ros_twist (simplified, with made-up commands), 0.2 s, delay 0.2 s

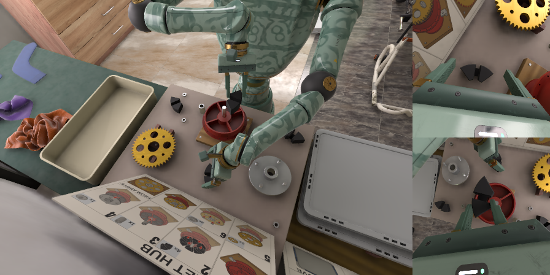R 409 42 229, 45 20 -87, 42 -91 1, 39. L 634 32 72, 17 -52 -84, -95 -32 0, 110. Base. Camera 842 193 755, -41 -28 -87, -43 90 -9

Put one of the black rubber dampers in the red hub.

right_twist: {linear: {x: 0.000, y: 0.004, z: -0.118}, angular: {x: 0.02, y: -0.02, z: 0.01}}
right_gripper: {position: 0.029}
left_twist: {linear: {x: 0.000, y: 0.000, z: 0.000}, angular: {x: 0.00, y: 0.00, z: 0.00}}
left_gripper: {position: 0.110}
cmd_vel: {linear: {x: 0.000, y: 0.000}, angular: {z: 0.00}}
